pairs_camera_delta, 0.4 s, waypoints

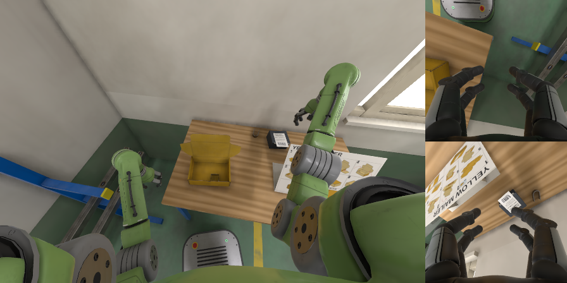R 447 -79 674, 11 51 85, -70 -57 43, 52, tips 18 -34 146, 18 35 147, -18 34 146, -18 -35 146. L -306 207 713, -1 55 84, -99 10 -7, 43, tips 19 30 146, 18 -29 146, -18 -30 146, -18 30 147. Base. Head -7 53. Camera 828, 0 -60 -80

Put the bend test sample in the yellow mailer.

R: position x=+0 y=+0 z=+1 grip=+1 thumb thumb_x=+0 thumb_y=+0 thumb_z=+0 index index_x=+0 index_y=+0 index_z=+0 middle middle_x=+0 middle_y=+0 middle_z=+0 ring ring_x=+0 ring_y=+0 ring_z=+0 | L: position x=+0 y=-1 z=+1 grip=+1 thumb thumb_x=+0 thumb_y=+0 thumb_z=+0 index index_x=+0 index_y=+0 index_z=+0 middle middle_x=+0 middle_y=+0 middle_z=+0 ring ring_x=+0 ring_y=+0 ring_z=+0 | base forward=+21 left=-41 turn_left=+13.1 | head pan=+0.1 tilt=+0.0
